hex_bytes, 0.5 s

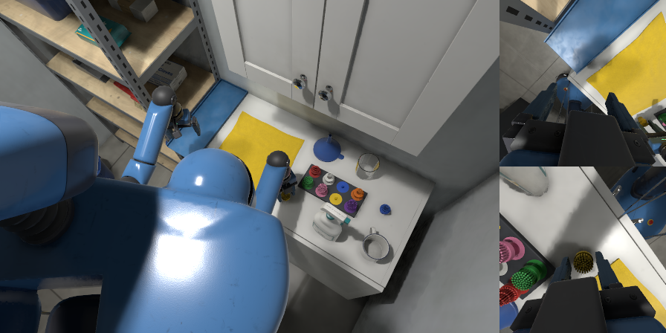R 3 1208 421, 9 98 -19, -90 0 -44, 48. L -369 1036 626, 0 100 0, 100 0 5, 94. Base. Camera 1246, -10 91 41, 99 11 0

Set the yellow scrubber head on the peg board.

7DF80289D800800800B8C800800800800800800000800800800
